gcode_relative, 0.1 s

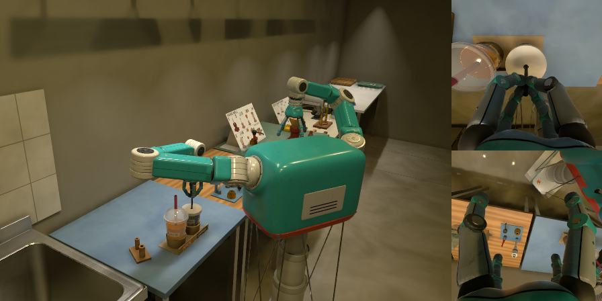R 283 -143 425, 0 0 -100, 0 100 0, 126, tips 0 -73 123, 72 0 123, 0 72 123, -72 0 123. L 307 334 186, 3 3 -100, 98 -20 2, 2, tips 0 7 123, 9 0 122, 0 -9 121, -7 0 121. Base. Camera -958 837 930, 83 -43 -37, -45 -89 4

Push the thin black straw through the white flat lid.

T2 G91 G1 X-0.8 Y0.0 Z-0.7 A0.0 B0.0 C0.0 S0.0
